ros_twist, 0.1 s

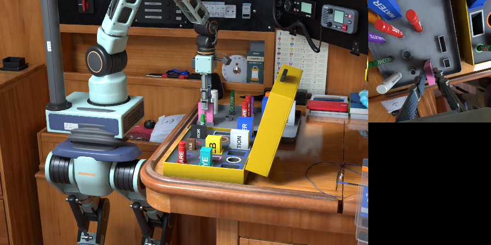R 211 -303 89, 0 0 -100, -100 0 0, 28. Base. Camera -1704 -760 720, 91 26 -34, 27 -96 -1

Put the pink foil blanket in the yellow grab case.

twist: {linear: {x: -0.003, y: 0.003, z: -0.001}, angular: {x: 0.00, y: 0.00, z: 0.00}}
gripper: {position: 0.014}
cmd_vel: {linear: {x: 0.000, y: 0.000}, angular: {z: 0.00}}
